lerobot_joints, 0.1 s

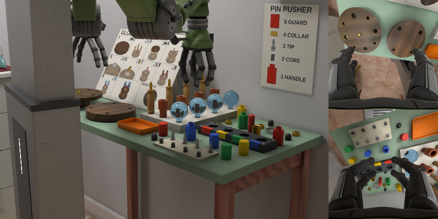R joints -36 -42 82 67 128 137 75, 344 1 187, 0 0 -100, 0 100 0, 37, tips 18 -27 147, 18 26 147, -18 26 147, -18 -26 147. L joints 69 -38 71 79 59 -147 101, 196 497 188, 0 0 -100, 34 -94 0, 126, tips 18 74 147, 18 -74 147, -18 -74 147, -18 74 147. Torso joints 827. Base. Camera -409 -1115 448, 48 84 -25, 87 -50 0
{"right_j1.pos": -36.5, "right_j2.pos": -41.8, "right_j3.pos": 82.1, "right_j4.pos": 67.0, "right_j5.pos": 128.2, "right_j6.pos": 137.0, "right_j7.pos": 74.7, "right_grip.pos": 29, "right_thumb_x.pos": 18.4, "right_thumb_y.pos": -26.6, "right_thumb_z.pos": 146.7, "right_index_x.pos": 18.4, "right_index_y.pos": 26.3, "right_index_z.pos": 146.5, "right_middle_x.pos": -18.4, "right_middle_y.pos": 26.3, "right_middle_z.pos": 146.5, "right_ring_x.pos": -18.4, "right_ring_y.pos": -26.3, "right_ring_z.pos": 146.6, "left_j1.pos": 68.8, "left_j2.pos": -37.6, "left_j3.pos": 70.6, "left_j4.pos": 79.4, "left_j5.pos": 59.4, "left_j6.pos": -147.1, "left_j7.pos": 100.6, "left_grip.pos": 100, "left_thumb_x.pos": 18.4, "left_thumb_y.pos": 74.0, "left_thumb_z.pos": 146.6, "left_index_x.pos": 18.4, "left_index_y.pos": -74.1, "left_index_z.pos": 146.5, "left_middle_x.pos": -18.4, "left_middle_y.pos": -74.1, "left_middle_z.pos": 146.5, "left_ring_x.pos": -18.4, "left_ring_y.pos": 74.1, "left_ring_z.pos": 146.5, "t1.pos": 827.1, "forward.pos": 0.0, "left.pos": 0.0, "turn_left.pos": 0.0}

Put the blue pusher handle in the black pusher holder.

{"right_j1.pos": -36.4, "right_j2.pos": -42.5, "right_j3.pos": 82.2, "right_j4.pos": 67.7, "right_j5.pos": 128.4, "right_j6.pos": 136.9, "right_j7.pos": 74.7, "right_grip.pos": 29, "right_thumb_x.pos": 18.4, "right_thumb_y.pos": -26.9, "right_thumb_z.pos": 146.2, "right_index_x.pos": 18.4, "right_index_y.pos": 26.6, "right_index_z.pos": 146.6, "right_middle_x.pos": -18.4, "right_middle_y.pos": 26.6, "right_middle_z.pos": 146.6, "right_ring_x.pos": -18.4, "right_ring_y.pos": -26.6, "right_ring_z.pos": 146.6, "left_j1.pos": 68.9, "left_j2.pos": -38.2, "left_j3.pos": 70.8, "left_j4.pos": 80.0, "left_j5.pos": 59.5, "left_j6.pos": -147.1, "left_j7.pos": 100.6, "left_grip.pos": 100, "left_thumb_x.pos": 18.4, "left_thumb_y.pos": 74.0, "left_thumb_z.pos": 146.6, "left_index_x.pos": 18.4, "left_index_y.pos": -74.1, "left_index_z.pos": 146.5, "left_middle_x.pos": -18.4, "left_middle_y.pos": -74.1, "left_middle_z.pos": 146.5, "left_ring_x.pos": -18.4, "left_ring_y.pos": 74.1, "left_ring_z.pos": 146.5, "t1.pos": 827.1, "forward.pos": 6.9, "left.pos": 12.9, "turn_left.pos": 0.3}
